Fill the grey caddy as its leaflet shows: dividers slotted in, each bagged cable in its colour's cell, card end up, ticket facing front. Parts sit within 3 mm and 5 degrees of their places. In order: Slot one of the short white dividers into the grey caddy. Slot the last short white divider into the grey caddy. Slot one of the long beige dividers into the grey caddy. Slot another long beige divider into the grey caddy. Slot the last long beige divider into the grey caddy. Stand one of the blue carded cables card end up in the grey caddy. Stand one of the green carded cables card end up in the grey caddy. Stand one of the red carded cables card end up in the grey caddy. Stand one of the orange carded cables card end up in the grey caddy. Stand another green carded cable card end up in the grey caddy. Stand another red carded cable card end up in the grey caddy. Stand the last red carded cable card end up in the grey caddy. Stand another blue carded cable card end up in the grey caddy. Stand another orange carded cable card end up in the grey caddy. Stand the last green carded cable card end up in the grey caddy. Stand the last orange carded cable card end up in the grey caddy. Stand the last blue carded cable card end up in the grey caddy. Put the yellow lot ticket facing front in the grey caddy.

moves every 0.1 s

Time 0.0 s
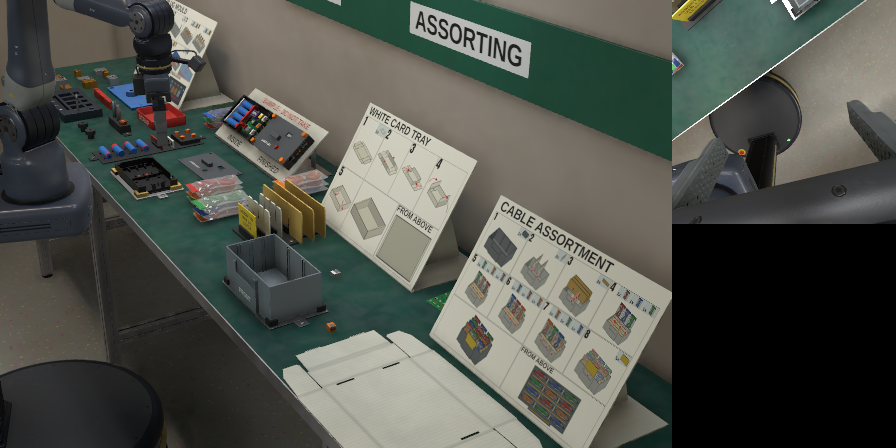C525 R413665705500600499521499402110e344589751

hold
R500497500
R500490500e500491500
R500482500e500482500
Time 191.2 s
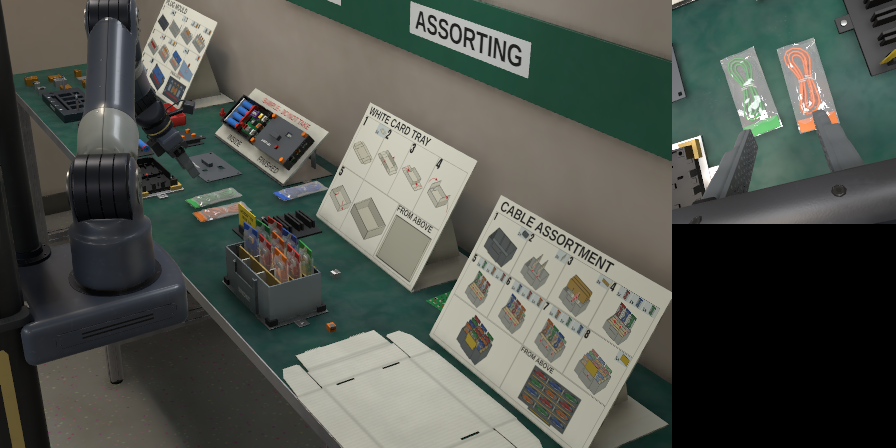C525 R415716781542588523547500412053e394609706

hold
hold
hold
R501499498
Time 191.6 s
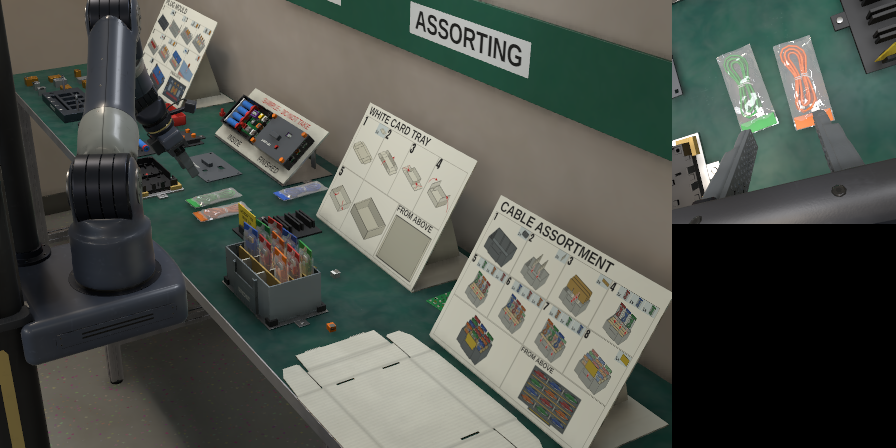C525 R415716781541589522548500412053e395608705

hold
hold
R497508503503498496513
R493516506505497492500
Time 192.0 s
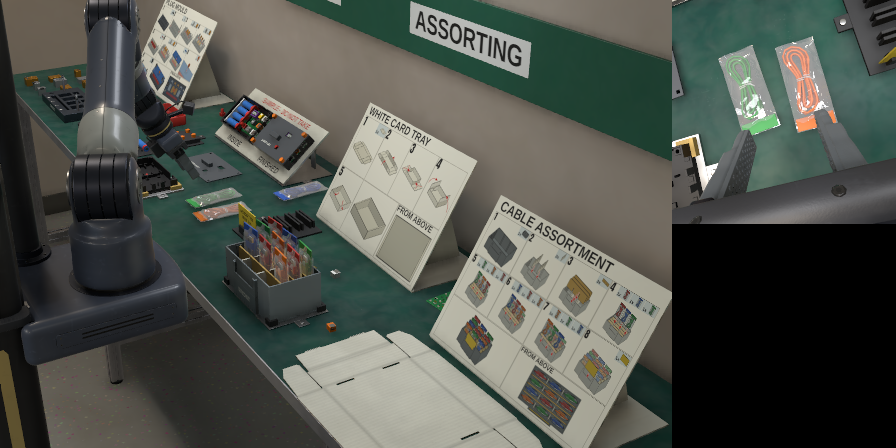C525 R415719782544586525549500413060e394608706

R489522508506496490500
R489522509507495489500
R488524509508495489500
R488523509508495489500
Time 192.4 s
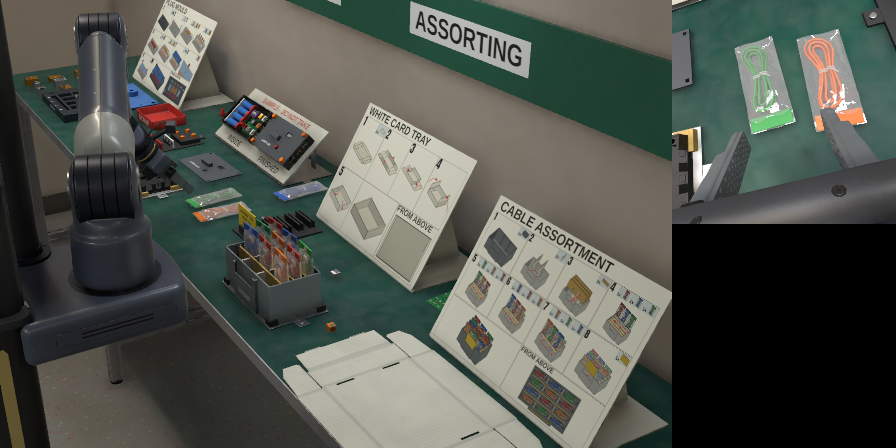C525 R409729786555575536555500416066e387618711

R490520508507496491500
R492517507506496492500
R495509504
R498502500501499498500
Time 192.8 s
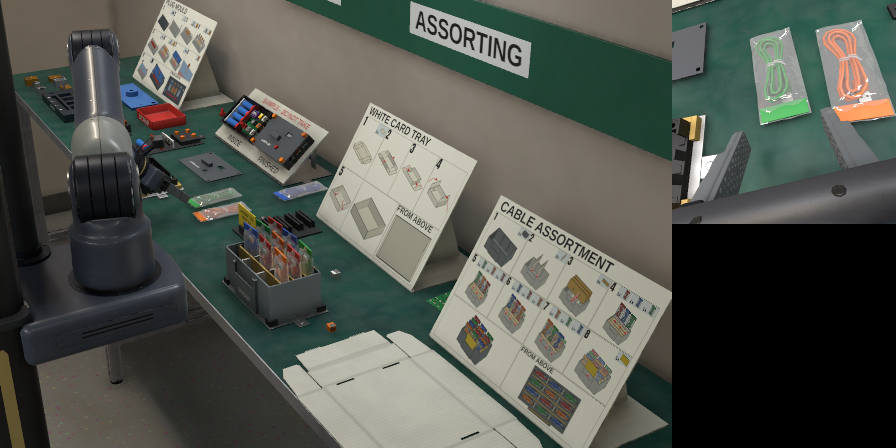C525 R406735789560567543558500419066e382627715

hold
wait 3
R501499499
R502500499
hold
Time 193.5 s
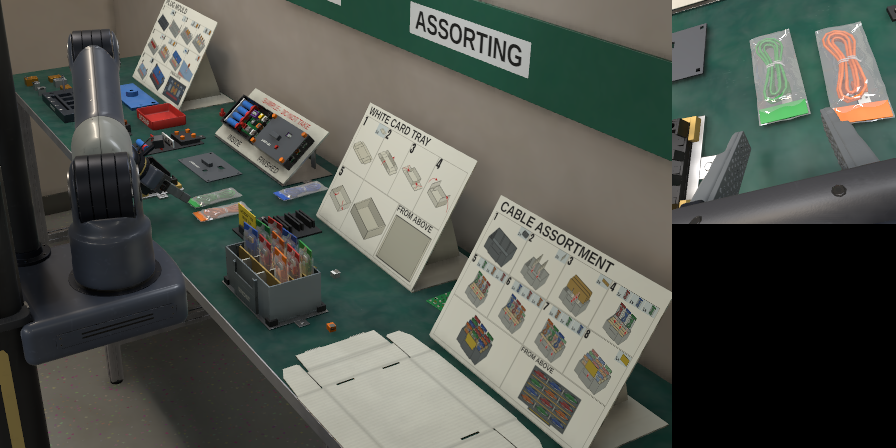C525 R407735789561567543558500419066e382627715

hold
R500499499
hold
R503502502500501500500
R507508506500502500500
R511513508500502501500
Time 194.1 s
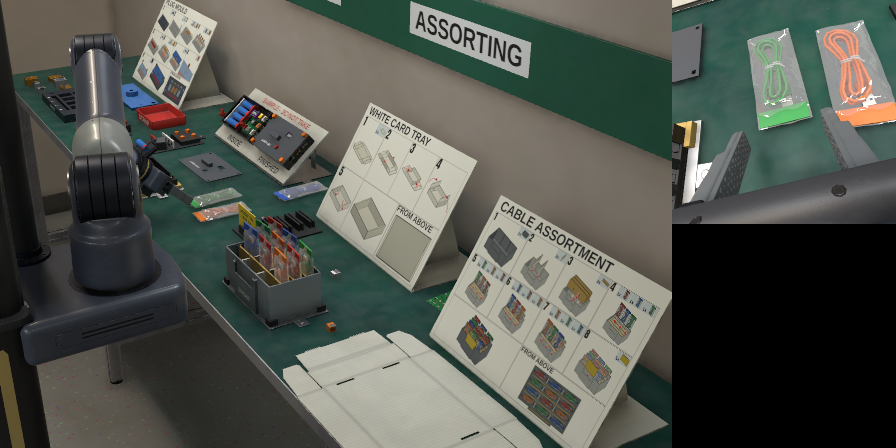C525 R409738791561567542557500418066e382630716

R512513508501502501500
R511512508
R510511507
R508508504
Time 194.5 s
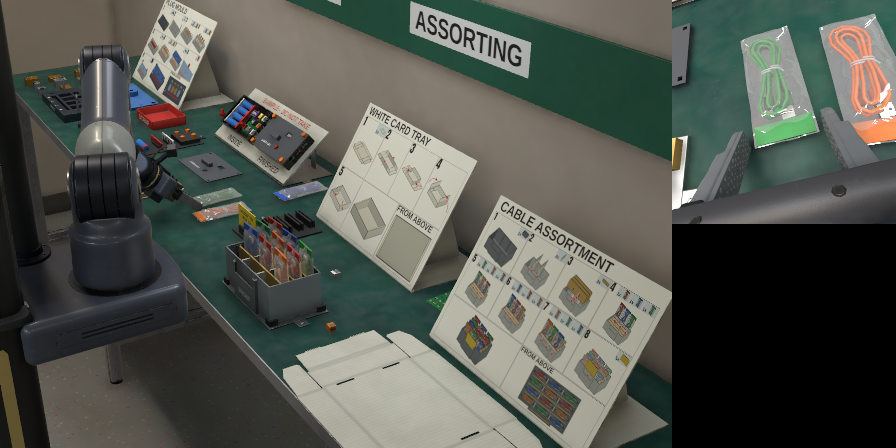C525 R414743794561567542556501417066e385636719

hold
hold
R500499500500500500487
hold
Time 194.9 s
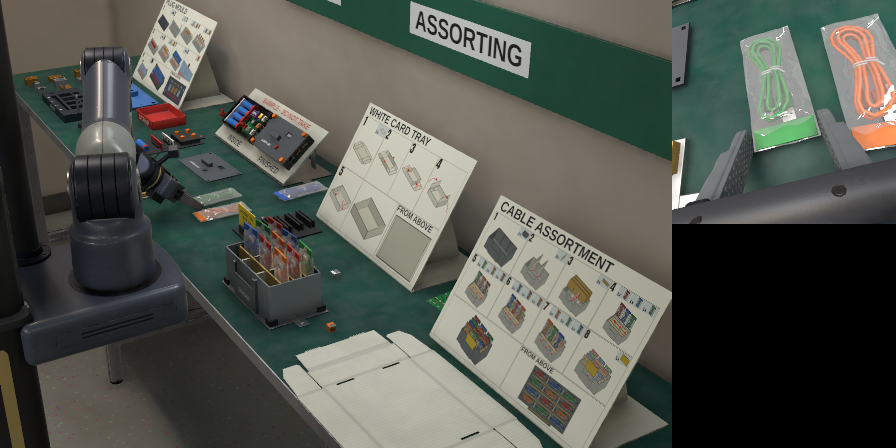C525 R414744795561567542556500417056e386637719

hold
hold
hold
R501499499500500500497
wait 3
R499487498499500501500
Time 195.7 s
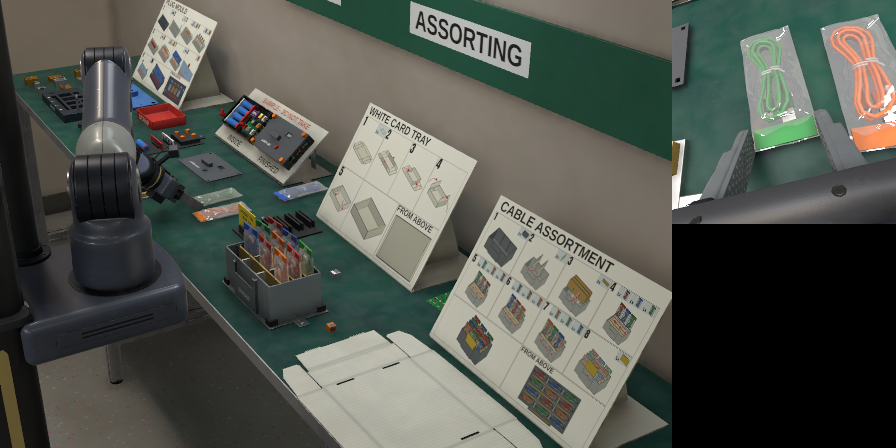C525 R414743794561567541556500417056e386637719

R499473497498500503500
R499462490496501508500
R500458482493501513500
R500457473492501516500
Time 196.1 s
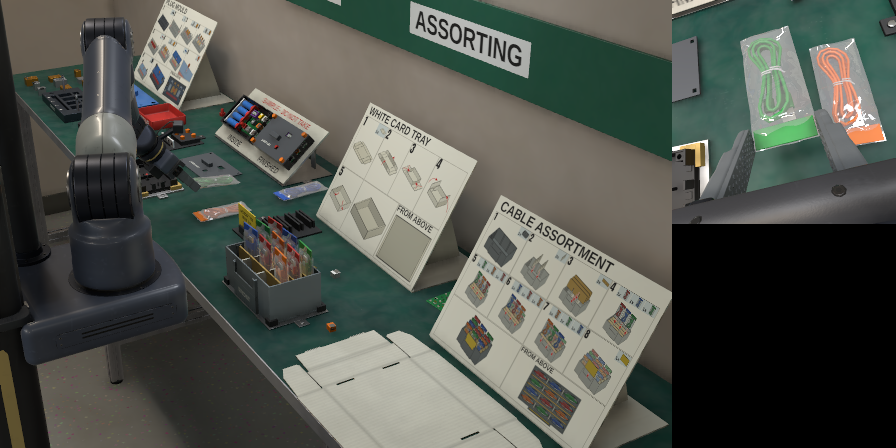C525 R414727789551578536555502417056e389621713

R499460466491500516500
R499464460491500516500
R500469457491500516500
R501471454491500516500
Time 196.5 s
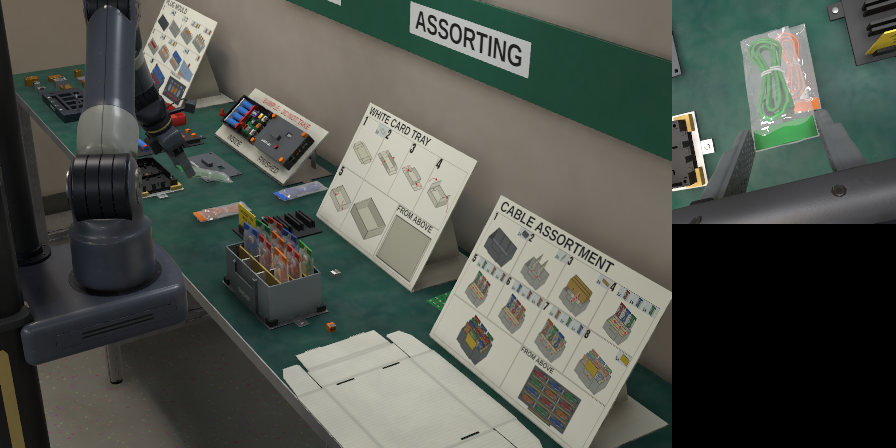C525 R413712772531592525555505416056e397600699

R501474452491500516500
R502477450491500515500
R503479449492500515500
R505482448491500515500
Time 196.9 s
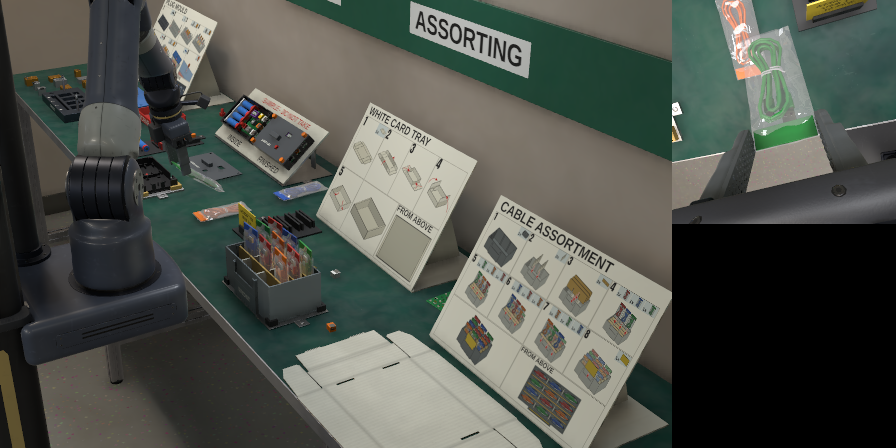C525 R414702751509599514553507416056e403587684

R506483447491500515500
R508485448491500514500
R510485447490500514500
R512487447490501514500
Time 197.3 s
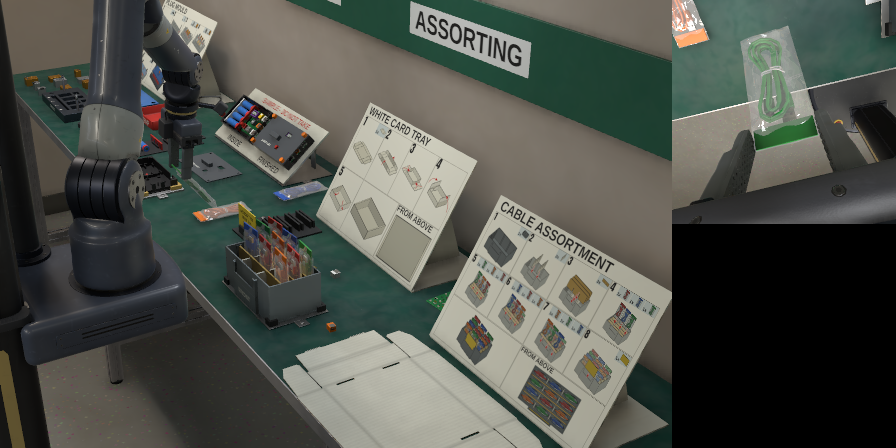C525 R418696728488599501552507415056e409579670

R514489447490501514500
R517490448491501513500
R520491450491501513500
R523492452490501513500
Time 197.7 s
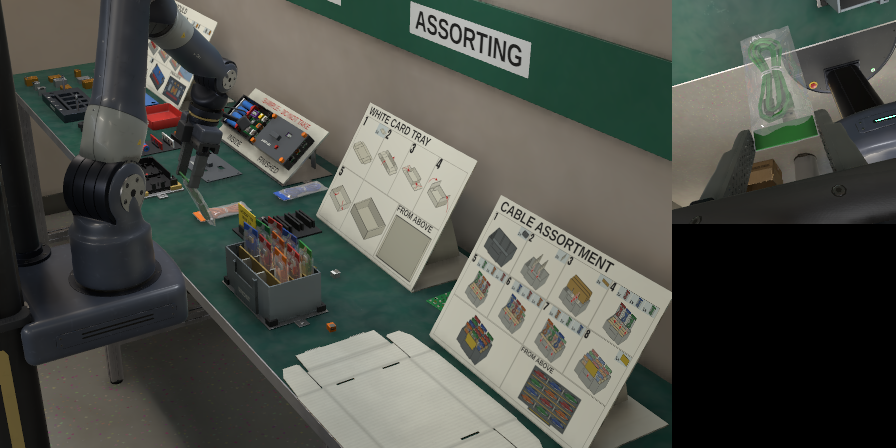C525 R425692706468594489549506413056e414577661

R526493453490501512500
R530495455491501511500
R533496458491501511500
R537497463491501510500
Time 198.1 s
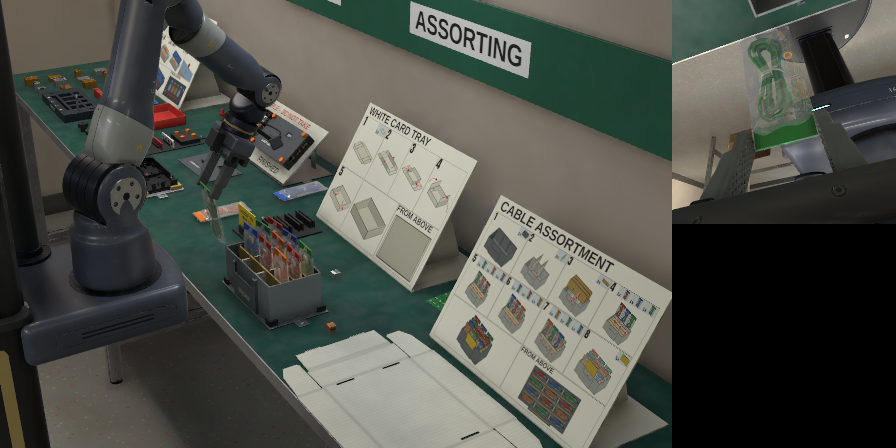C525 R438690688452585479546504412056e424578659

R540498467492501509500
R542499472493501509500
R541501477493501508500
R532503485494500506500
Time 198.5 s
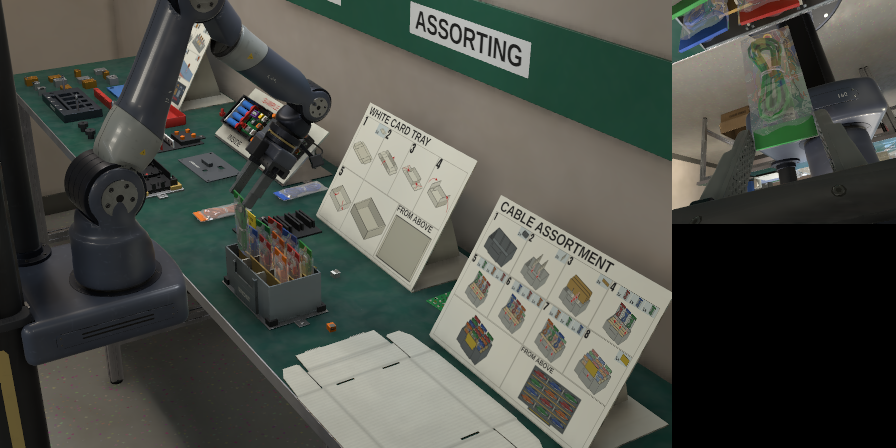C525 R456690677441576472544501410056e439584660

R520505492496500504500
R510504497
hold
hold
hold
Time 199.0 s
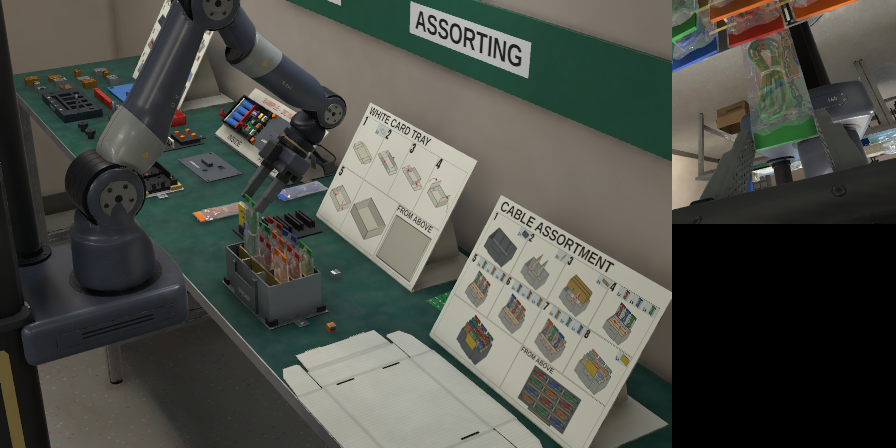C525 R459691676440574470544500410056e445588661

hold
hold
R499500499
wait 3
R499503500
R499508501
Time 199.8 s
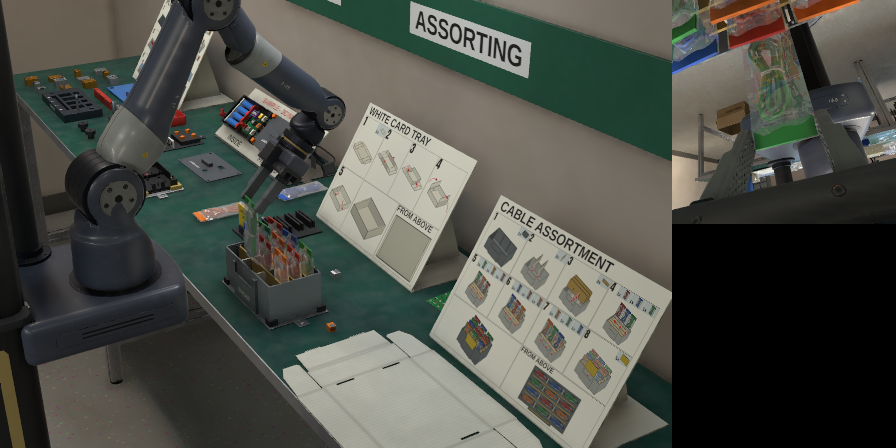C525 R459692676440574470544500410056e445588661

R499514500
R500518499
R500523499
R500527499
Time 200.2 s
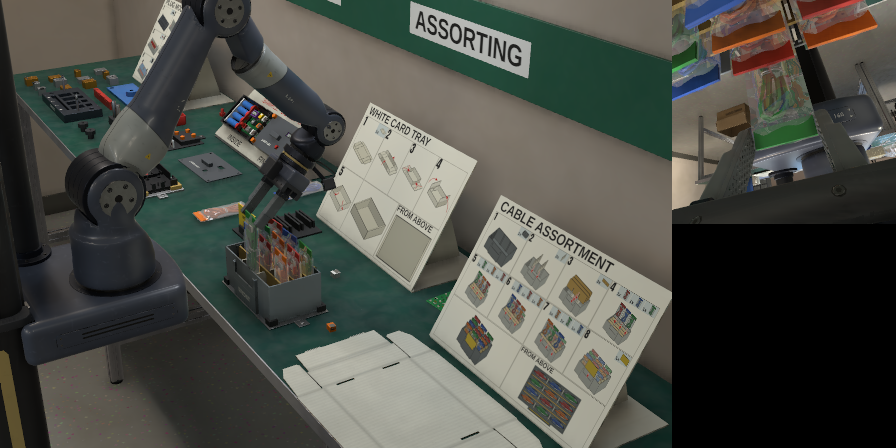C525 R459701676440574470544500410056e449592664

R500527499
R500524499
R500521500
R500516500
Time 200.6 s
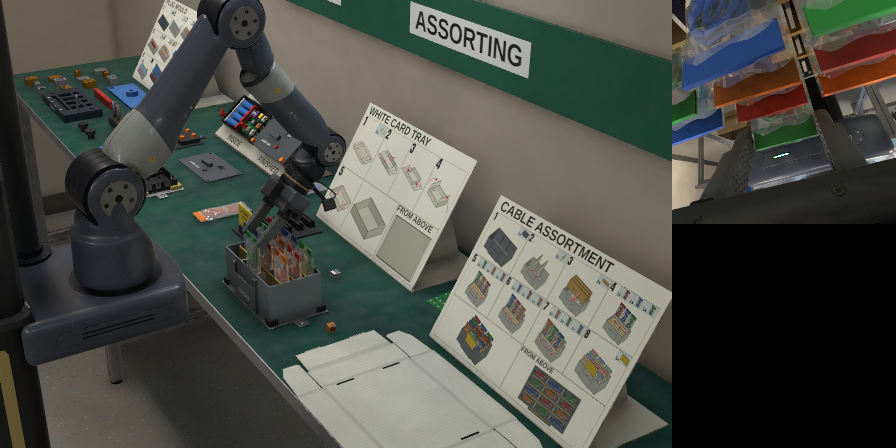C525 R459711676439574470544500410056e454598668

R499511499
R499506499
R499503499
hold
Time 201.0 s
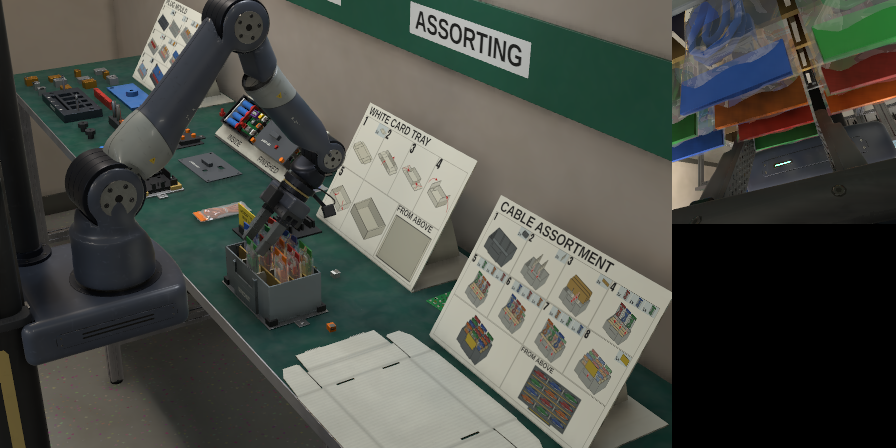C525 R459714676440574470545500410056e456600669

hold
hold
R500500499500500499503
hold
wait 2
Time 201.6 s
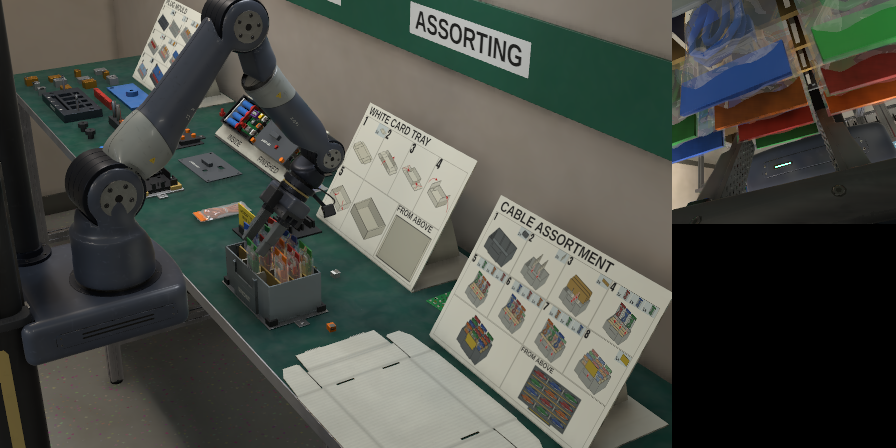C525 R459715676440574470545500410059e456600669

R499493499
R499483499
R499478500501500500500
R499479501501500499500
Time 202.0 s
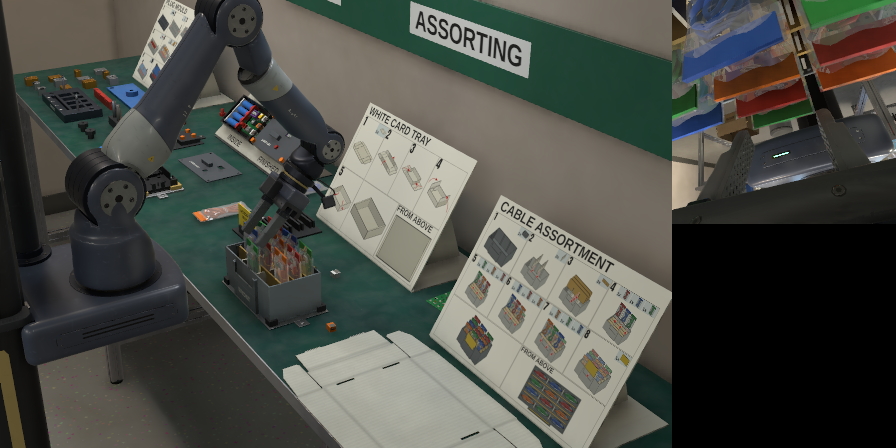C525 R459709676440575470545500410059e453596667

R495484509502500496500
R486490522504500491500
R479495533505501487500
R476498539506501484500
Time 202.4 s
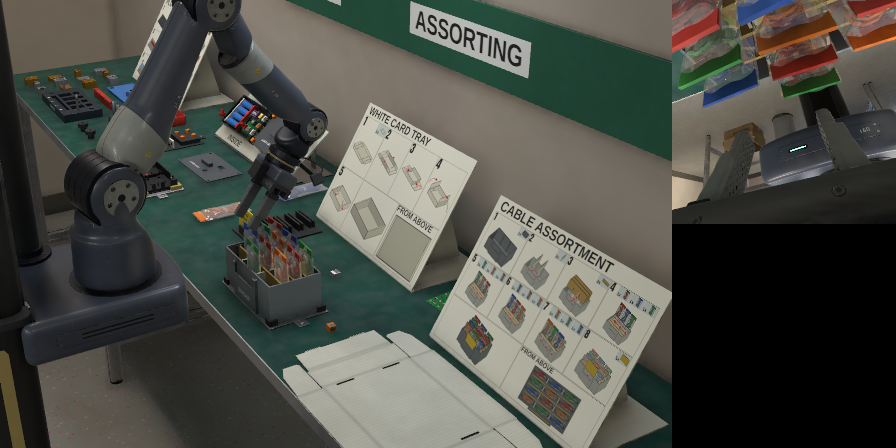C525 R454704685450583474544499410059e442589667

R476500542507501483500
R476501542507501482500
R478503540506501482500
R479506538506500482500
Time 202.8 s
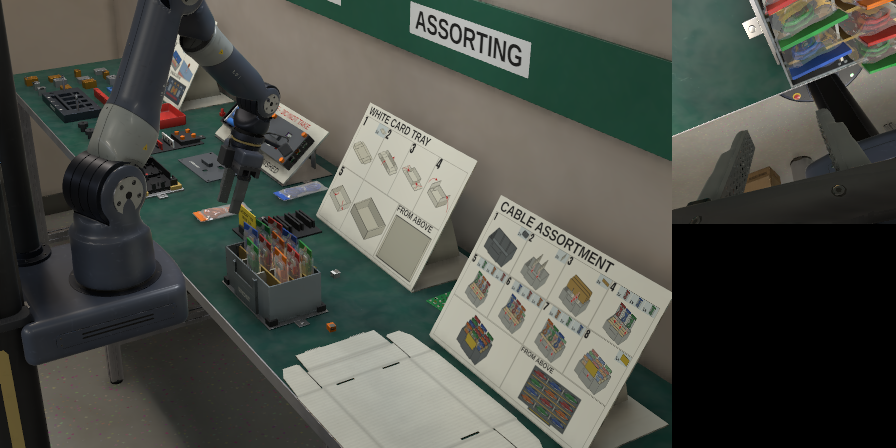C525 R444705704474595482543495410059e428584670

R480508537507500482500
R481510535508499482500
R482512534508499482500
R482514533508499482500
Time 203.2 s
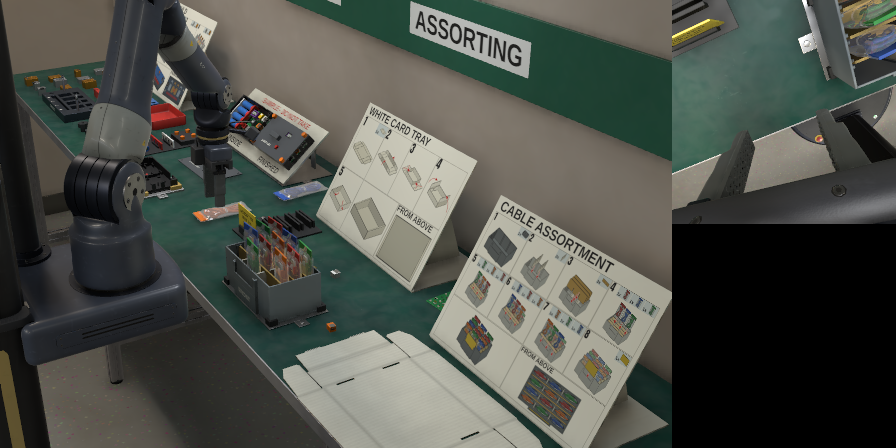C525 R436709721502600492542492409059e416584676

R483516533508498483500
R483517533509497484500
R484518533510498484500
R483519534511498484500
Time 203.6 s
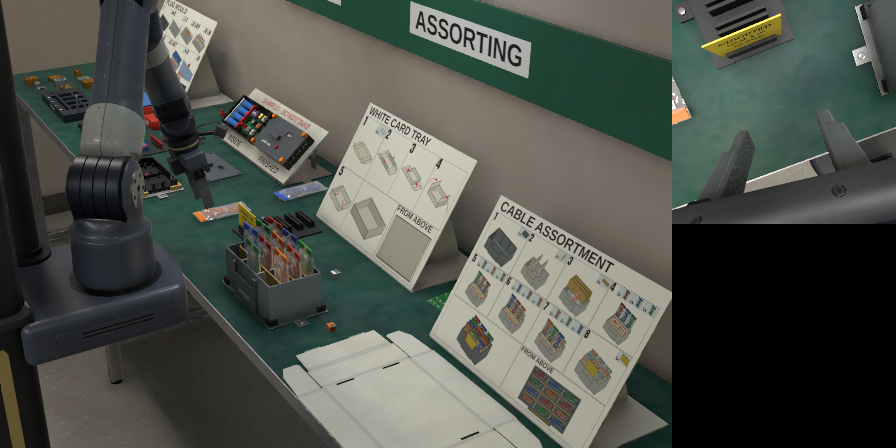C525 R428717736527596505543493410059e406589687

R482520534511497484500
R481521536511497484500
R480521537512497484500
R480521539512497484500
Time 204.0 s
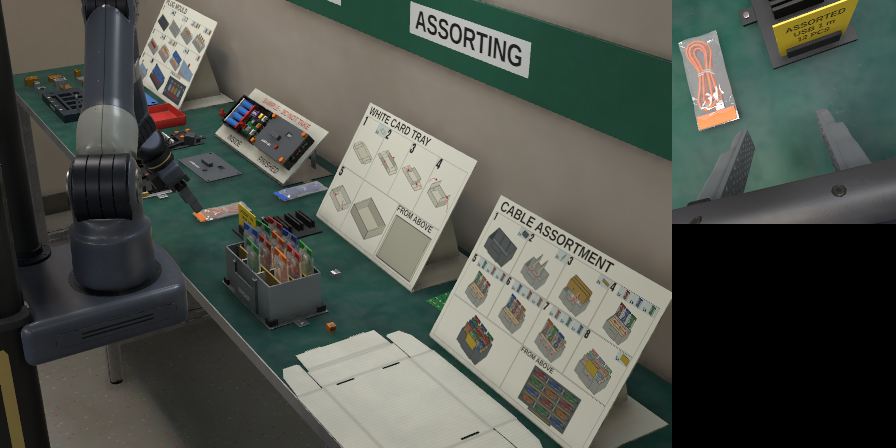C525 R421725750546587519545496411059e394601700

R480519539511498485500
R481516538510499486500
R487513530508499489500
R496510519505499493500
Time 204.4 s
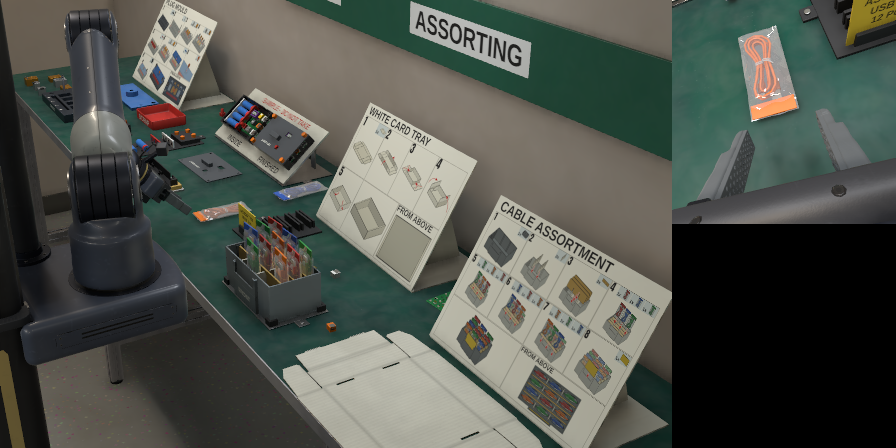C525 R411734768563570534547499412059e382618710

R503506508503500496500
R503502502
hold
hold
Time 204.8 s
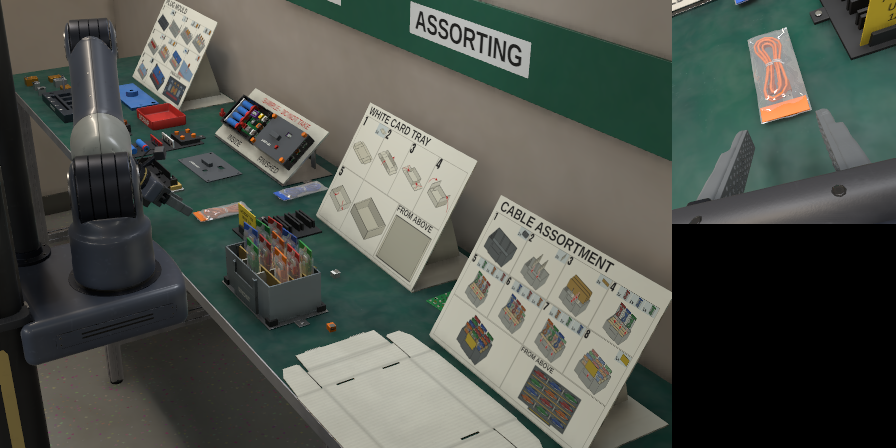C525 R412736771566567535547500412059e382621712

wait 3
R501499499
hold
R501499500
hold
hold
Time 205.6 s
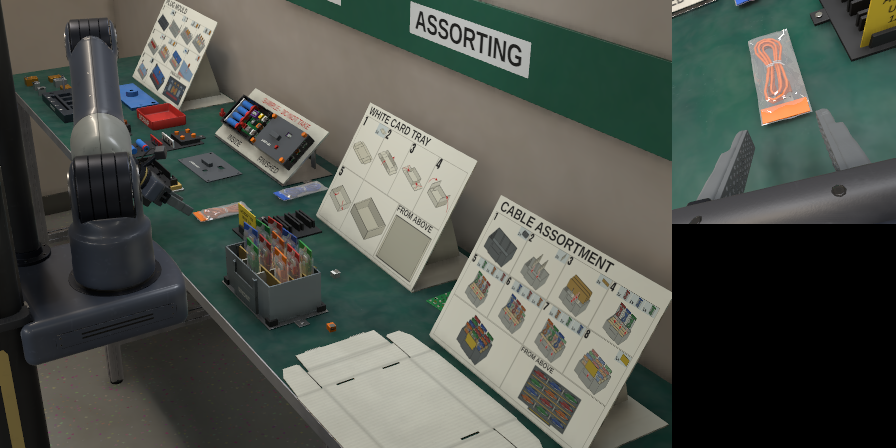C525 R412735771566567535547500412059e382621712

R506505502500500500508
R512511505
R514514506500499500500
R513513507
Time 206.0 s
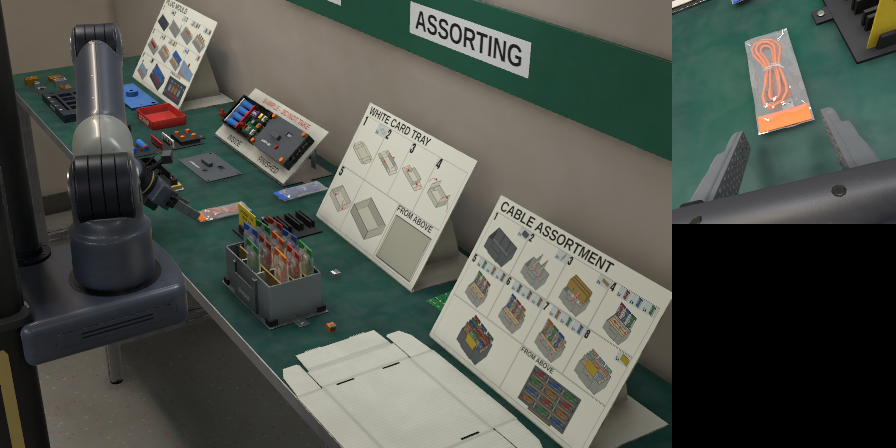C525 R416740773566567535548500412067e384625714

R512511506
R511510505
R506506503
hold
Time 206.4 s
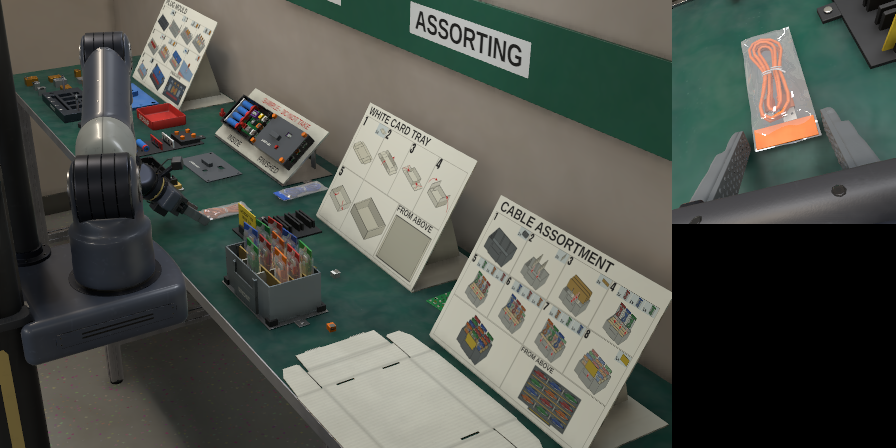C525 R420744775566566536548500412066e387629716

hold
R501499499500500501487
hold
hold
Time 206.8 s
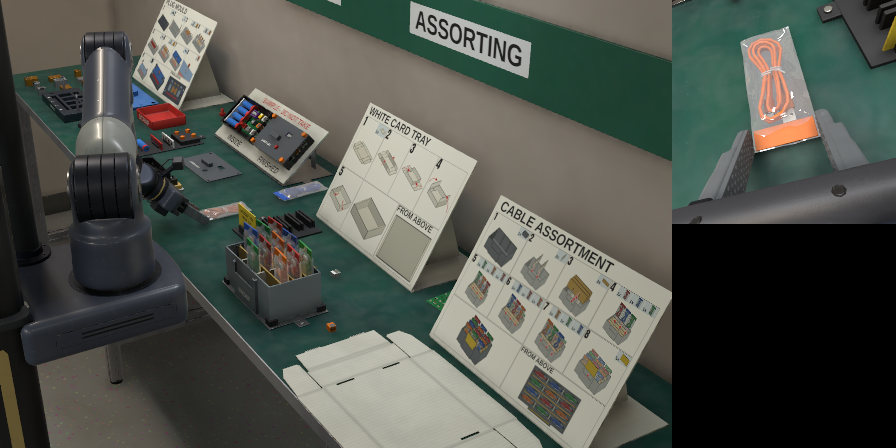C525 R420744775565567536548500412056e387629716

hold
hold
R500499499500500500497
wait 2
R499488499499500501500
R499475498498500504500
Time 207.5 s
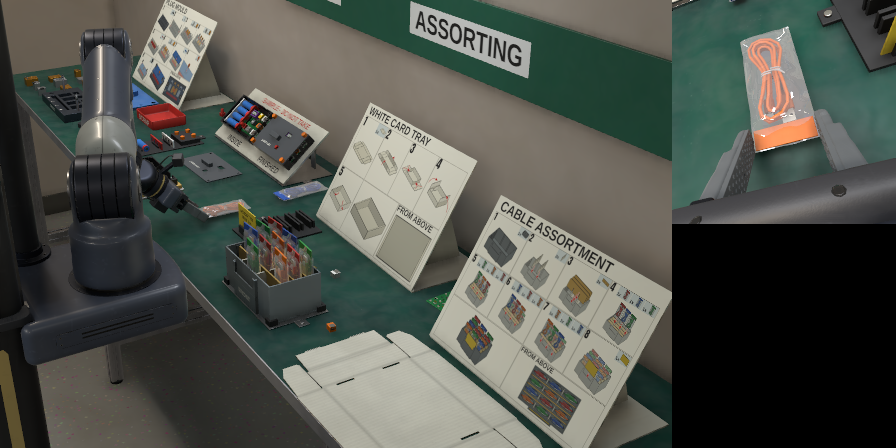C525 R420740775564568535548500412056e388627716

R497465494495500509500
R494460490492500513500
R491457483491499516500
R491458476491499517500
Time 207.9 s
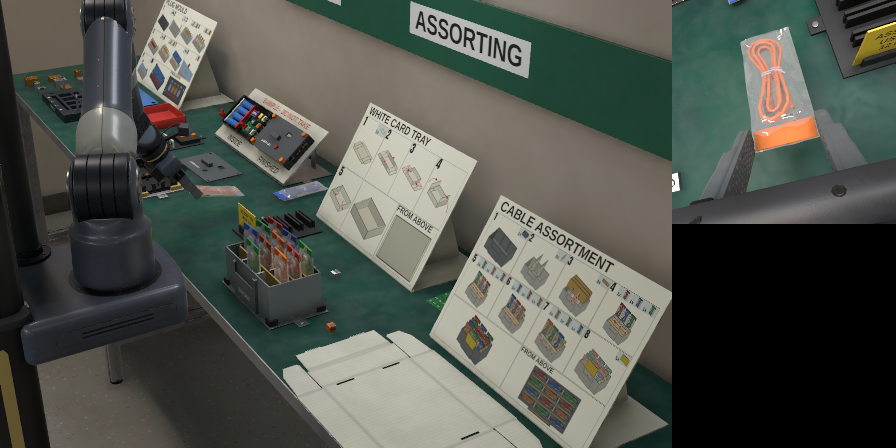C525 R418725771551581528549500413056e392608706

R492461470491499516500
R494463465491499516500
R496465460491499517500
R499468456491500517500
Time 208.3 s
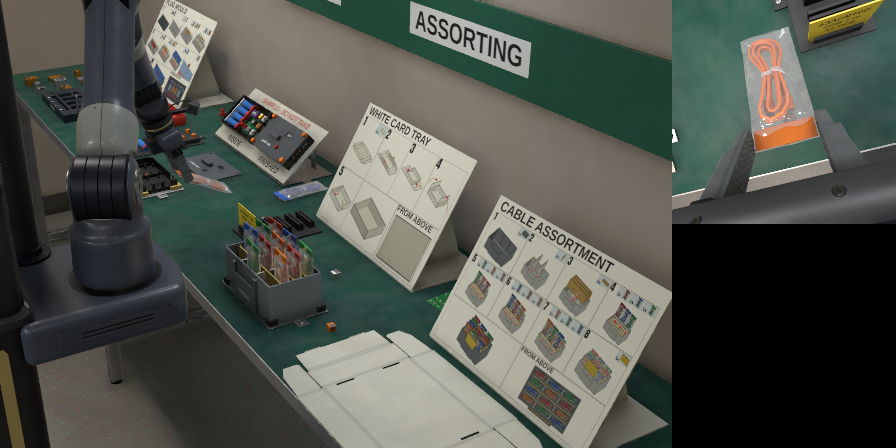C525 R415708754526595517550501413056e399591689

R501472454490499516500
R503475454490499516500
R506477454490499516500
R509479453490499517500
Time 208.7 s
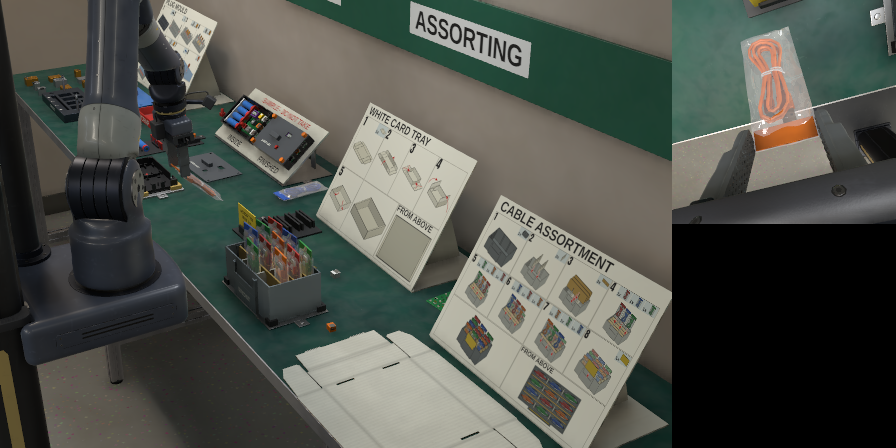C525 R416697735502600503551502414056e405581674

R512482453489499517500
R514485456489499516500
R517487457489498515500
R520489458489498515500
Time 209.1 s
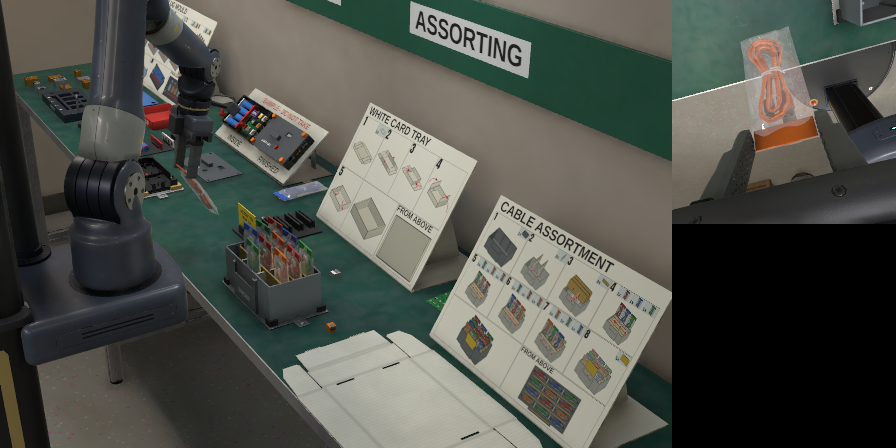C525 R423691716479597488553501415056e411577664

R523490458489499516500
R527492460489499516500
R532495462489499515500
R537497465489499515500
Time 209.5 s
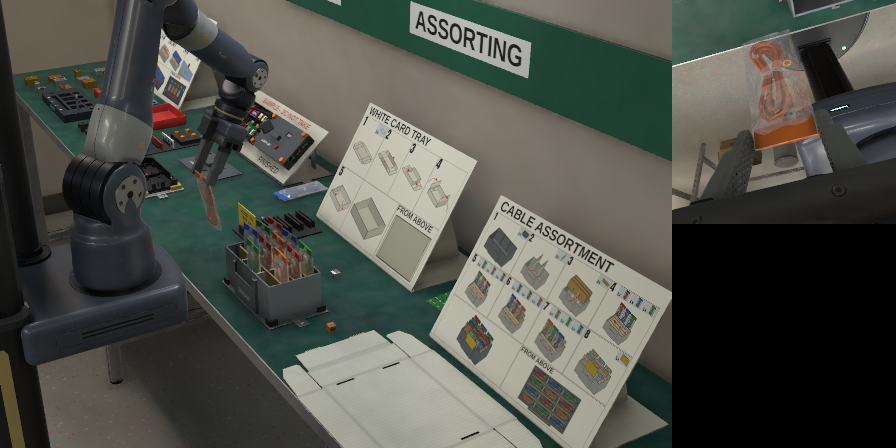C525 R435688699457587474554501416056e421579664

R540500471489498514500
R540504478491498512500
R531507486493499508500
R520508492495500505500
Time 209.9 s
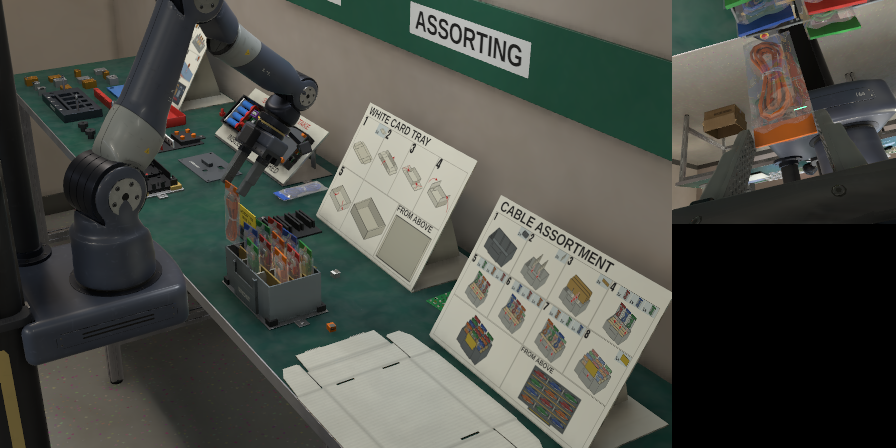C525 R450690691445575464555500416056e437587669

R508505496
R502501498
R500499499
hold
hold
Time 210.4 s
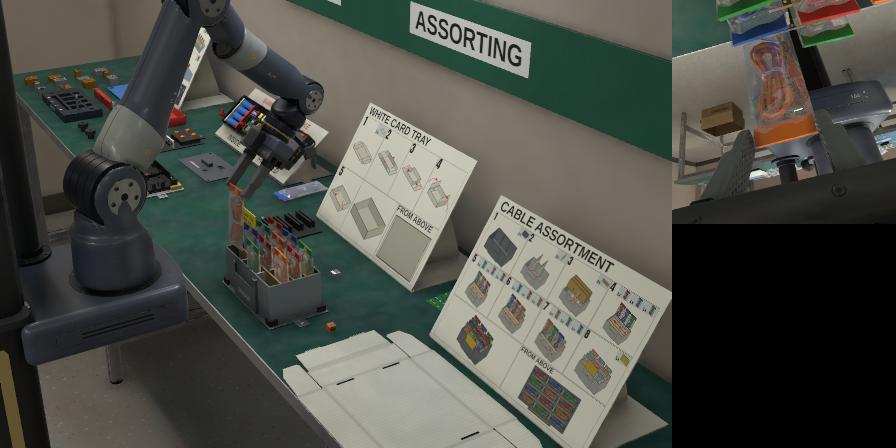C525 R451691691444574463555500416056e439589670

hold
hold
R499500499
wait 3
R499500499502500497500
R499501499504500495500
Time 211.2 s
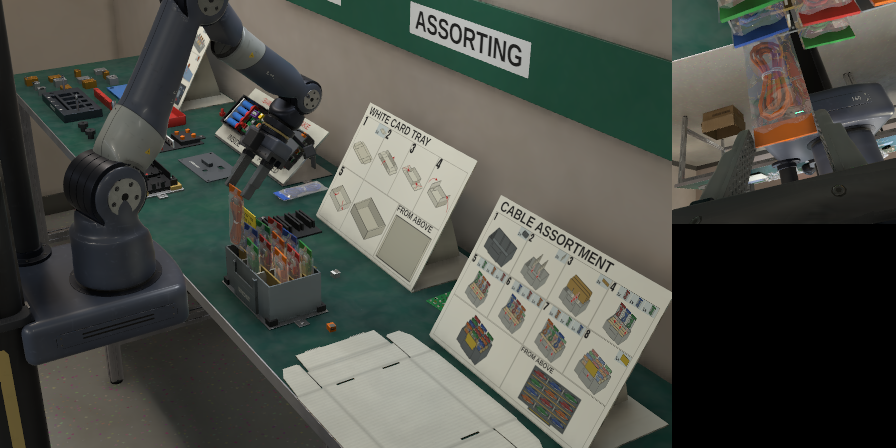C525 R451691691446577465555500416056e439588669

R499503499503500496500
R500507499
R500513500
R500518500
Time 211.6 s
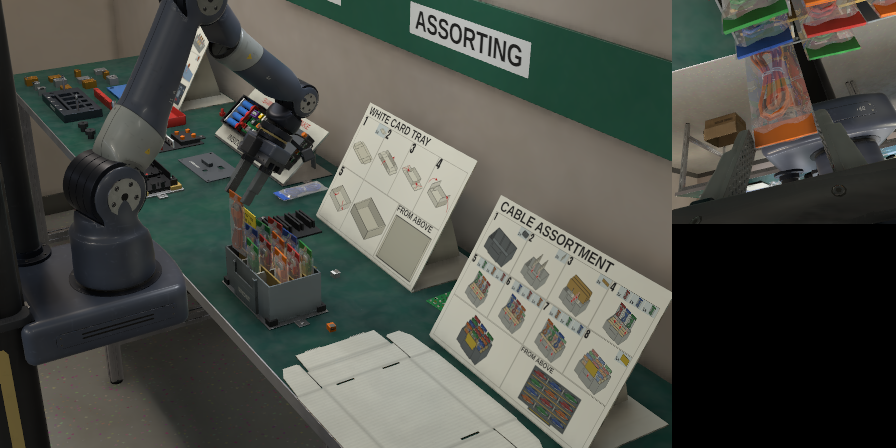C525 R451695691448578466555500416056e438588670

R499523500
R499526500499500499500
R499527499
R500524499
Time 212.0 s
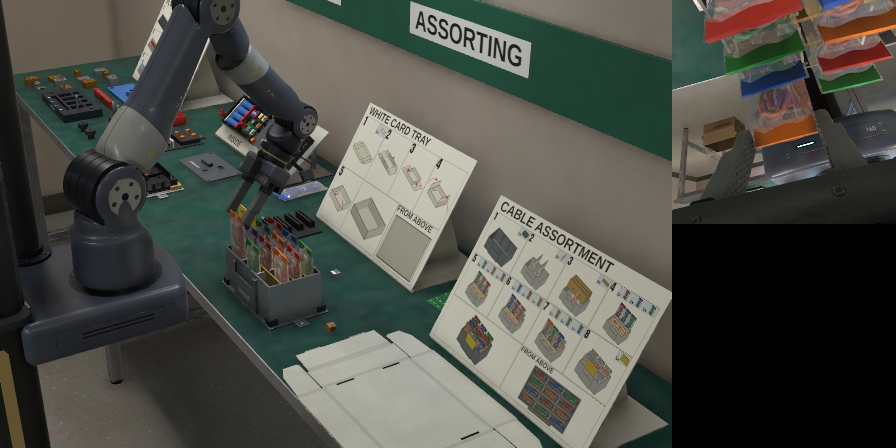C525 R451707691449578465555498416056e443594675

R500520499
R500516499
R500511499
R500506499
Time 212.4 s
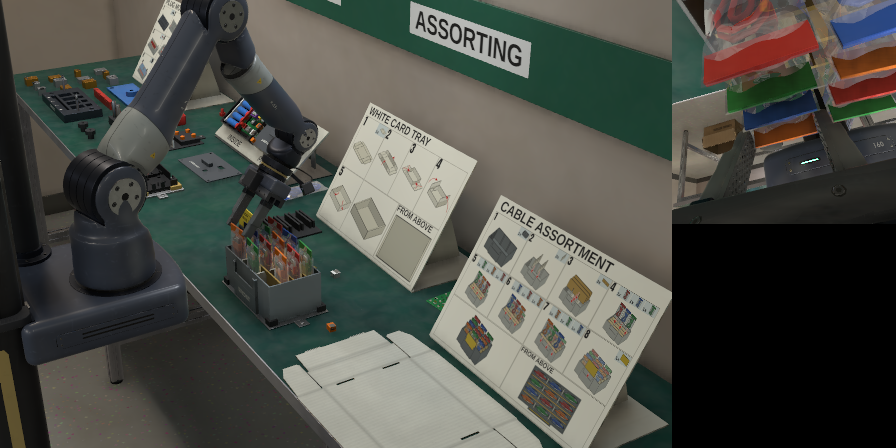C525 R451713691449578465555498416056e446598678

R500503499
hold
hold
R499499499
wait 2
R500499499500500500503
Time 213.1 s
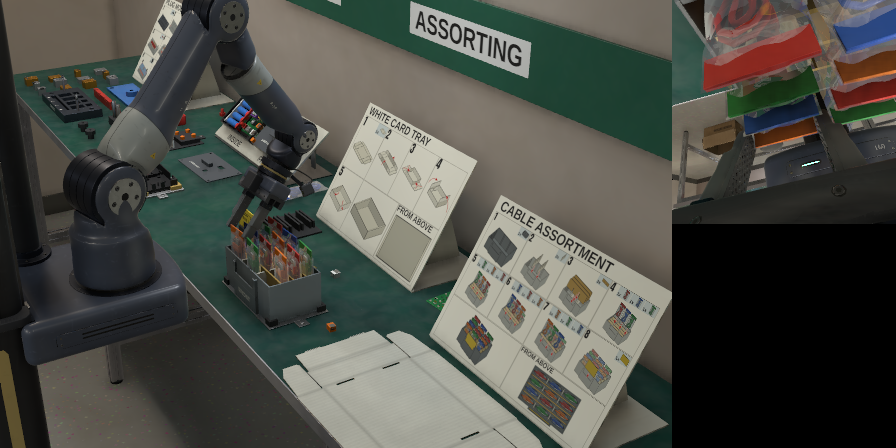C525 R451714691449579465555499416056e446598678

hold
hold
hold
R500494499
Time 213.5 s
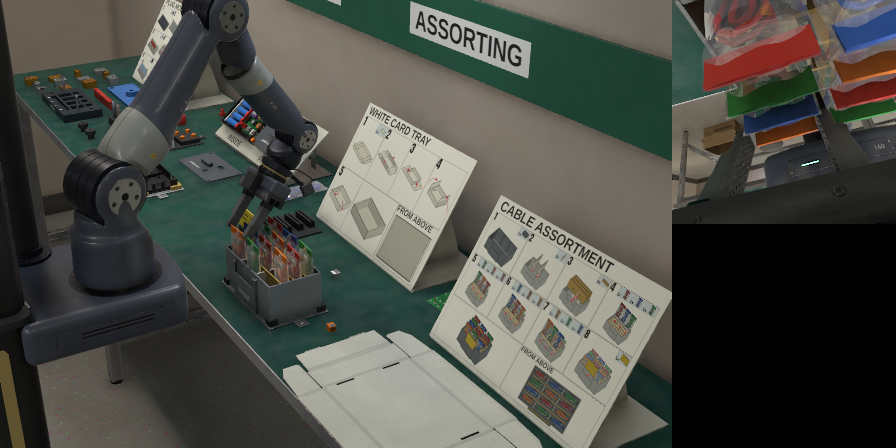C525 R451714691449578465555498416059e446598678

R499485499
R499479499
R499478500501500499500
R499483507502500497500
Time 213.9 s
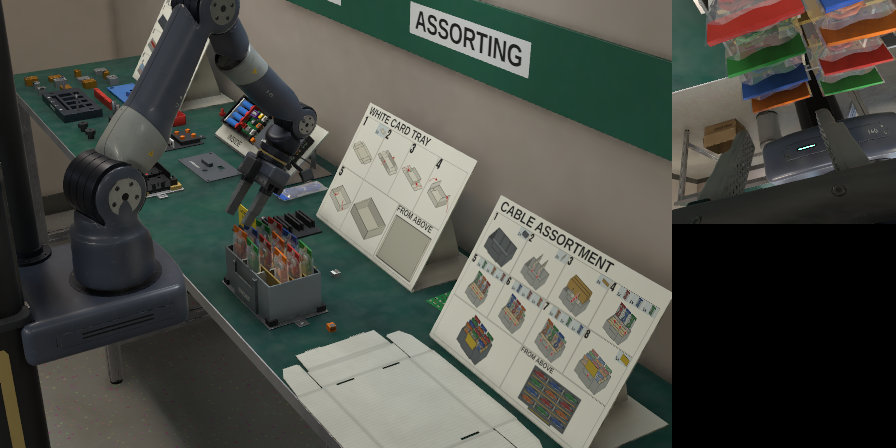C525 R451705692450580466555499416059e443593675

R498490519504500494500
R497495532507500490500
R495497544509500487500
R495499550510500486500
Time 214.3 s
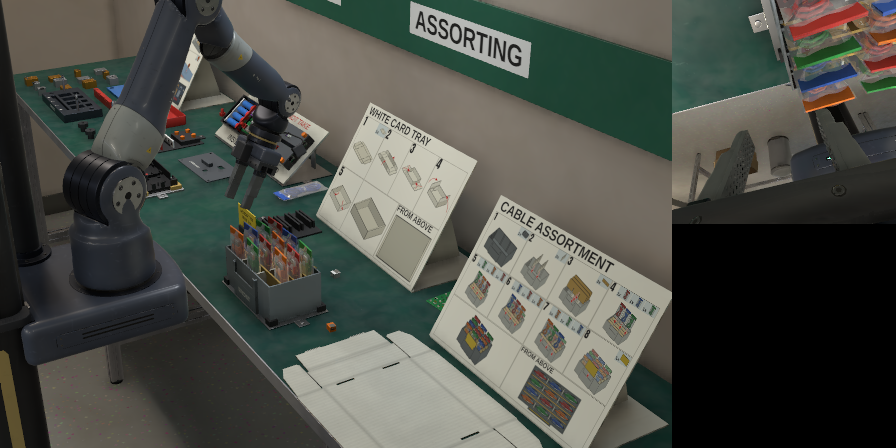C525 R450703705461588473555498416059e435590676

R495502551510500485500
R496504549510500485500
R497506547511500485500
R498508545511500485500
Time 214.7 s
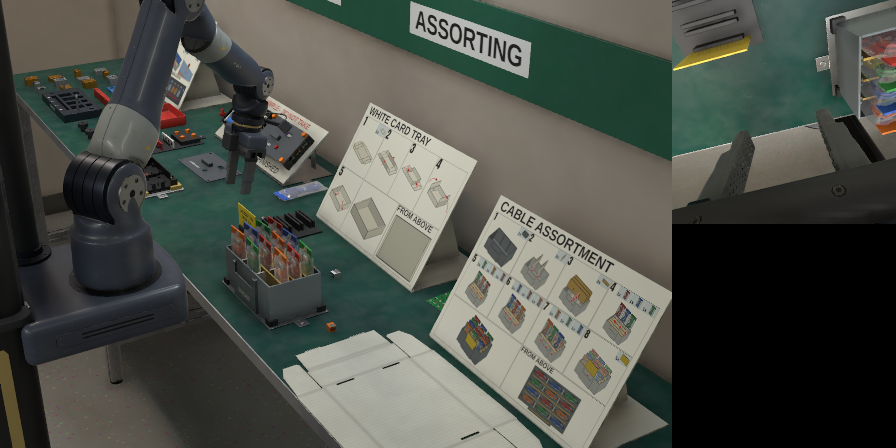C525 R448705727483598487555498416059e428590681

R498510545511500485500
R499512543510500485500
R499513543511500485500
R500514542511500485500
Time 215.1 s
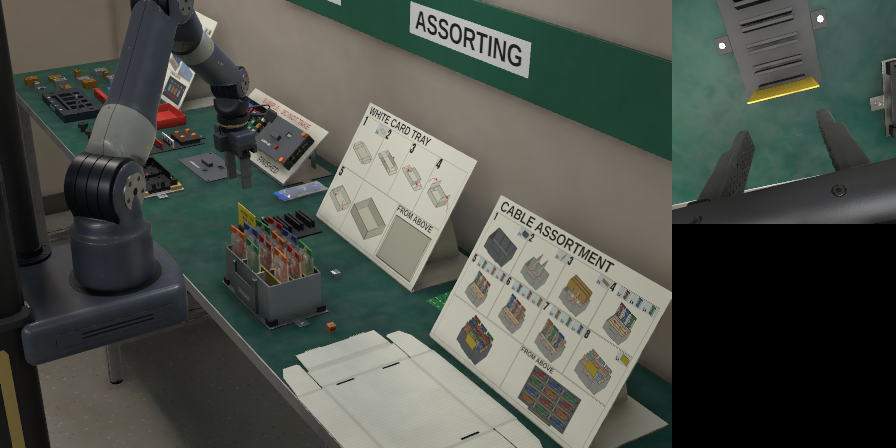C525 R447710747505600501554499416059e422593688

R502516541511500484500
R503517540511499484500
R503518539511499485500
R505519539511500485500
